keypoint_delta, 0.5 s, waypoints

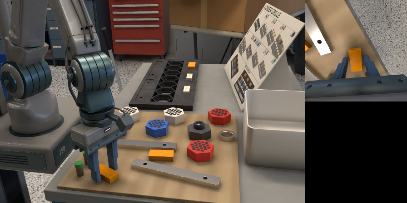R -125 419 587, 0 100 -1, -63 -1 -78, 40. Camera 1276, -2 41 91, 100 5 0

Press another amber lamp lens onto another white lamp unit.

R500501500475499469525500530
